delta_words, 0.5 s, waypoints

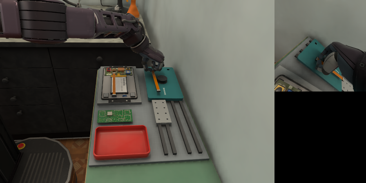R 78 396 630, 3 100 0, 100 -3 9, 0, tips 14 30 91, 16 46 92, 5 37 55, -8 34 50, -18 34 45. Base. Camera 1317, 3 61 79, 100 -5 0

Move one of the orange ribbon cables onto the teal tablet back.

R right 1 down 5 tipaway 2 cw 1 tipleft 1t500504498i501496497m500500501r500500500l500500500 B500500500
